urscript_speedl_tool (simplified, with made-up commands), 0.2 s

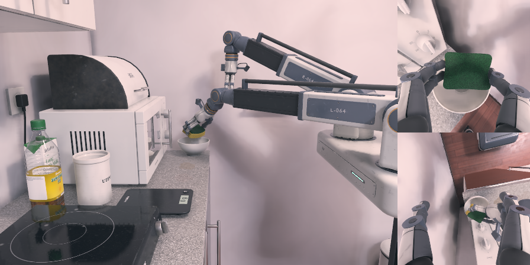R 142 148 1472, -3 100 1, -20 0 -98, 126, tips 0 -75 146, 12 74 147, -12 74 147. L -27 305 1437, -47 68 56, 77 0 64, 74, tips 0 50 145, 12 -40 147, -12 -41 147. Camera 426, 0 22 98, 100 2 0

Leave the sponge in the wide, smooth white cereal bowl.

right: speedl(in_tool([0.000, 0.000, 0.000, 0.00, 0.00, 0.00]), a=5)
right: rq_move(0)
right: set_thumb([0.000, 0.000, 0.000])
right: set_index([0.000, 0.000, 0.000])
right: set_middle([0.000, 0.000, 0.000])
left: speedl(in_tool([-0.003, -0.004, 0.002, 0.00, 0.00, 0.00]), a=5)
left: rq_move(137)
left: set_thumb([0.000, 0.000, 0.000])
left: set_index([0.000, 0.000, 0.000])
left: set_middle([0.000, 0.000, 0.000])
